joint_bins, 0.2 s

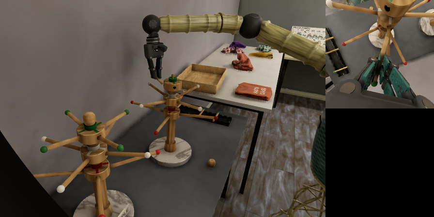R joints 107 16 75 61 -60 -93 -104, 898 -5 368, -17 10 -98, 55 84 -1, 10. Torso joints 619. Camera 330 903 756, 44 -76 -47, -86 -51 2

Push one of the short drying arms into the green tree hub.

126 106 134 104 123 110 66 1 128
